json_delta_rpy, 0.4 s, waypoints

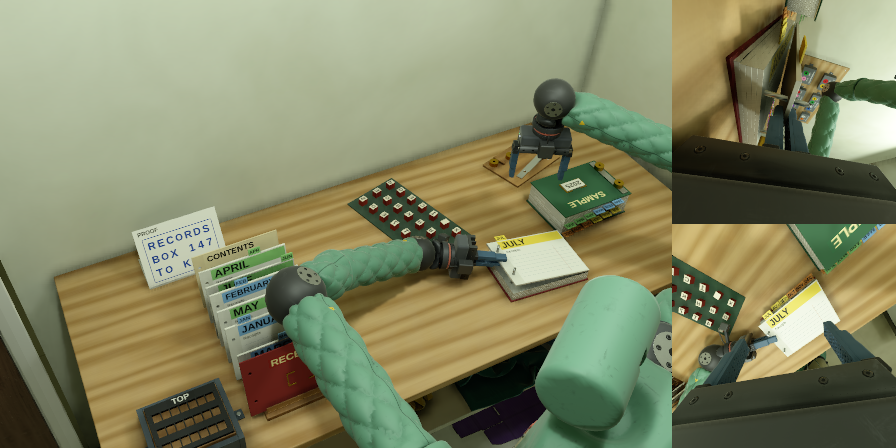R 550 -571 258, 0 0 -100, -75 -66 0, 102. L 528 -457 57, -69 -72 -10, -4 -10 99, 5. Base. Camera -101 680 1388, 52 -49 -70, -68 -73 -1

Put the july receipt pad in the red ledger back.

{"right": {"position": {"x": 0.2, "y": 0.2, "z": 0.1}}, "left": {"position": {"x": 0.6, "y": 0.0, "z": -2.9}, "rotation": {"roll": -0.5, "pitch": -0.2, "yaw": 0.0}, "grip": 0.21}, "base": {"forward": 0.4, "left": 0.0, "turn_left": 0.0}}
